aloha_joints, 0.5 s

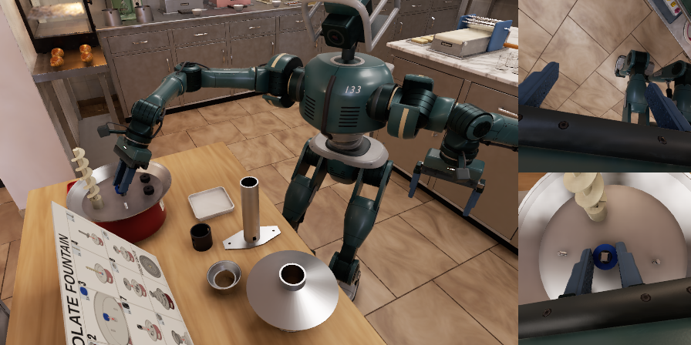R joints 100 51 -97 79 -108 66 46, 647 -363 138, 55 -13 -82, -23 -97 0, 29. L joints 147 93 -124 133 -76 108 -137, 279 359 151, 0 0 -100, 0 -100 0, 110. Torso joints 291. Base. Camera 1003 349 668, -66 -47 -58, -56 83 -2
[2.566, 1.627, -2.165, 2.327, -1.325, 1.887, -2.385, 1.00, 1.742, 0.892, -1.698, 1.385, -1.892, 1.156, 0.808, 0.26, 0.291, 0.000, 0.000, 0.000]

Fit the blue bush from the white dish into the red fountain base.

[2.566, 1.627, -2.165, 2.327, -1.325, 1.887, -2.386, 1.00, 1.717, 0.897, -1.704, 1.395, -1.911, 1.132, 0.825, 0.24, 0.291, 0.000, 0.000, 0.000]
